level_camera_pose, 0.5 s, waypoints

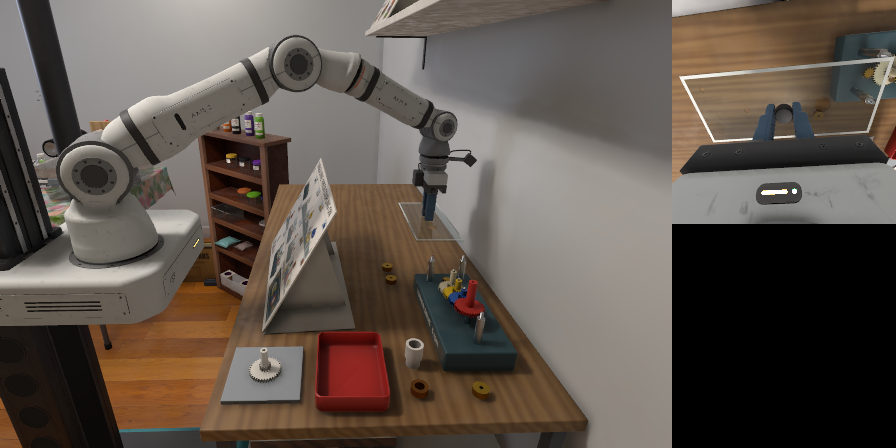R 238 369 943, -1 100 0, 2 0 -100, 23. Base. Camera 1324, 0 39 92, 100 -1 0
R560592486499600500502500400023 B500500500

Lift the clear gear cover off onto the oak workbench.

R559619495499600501502501400000
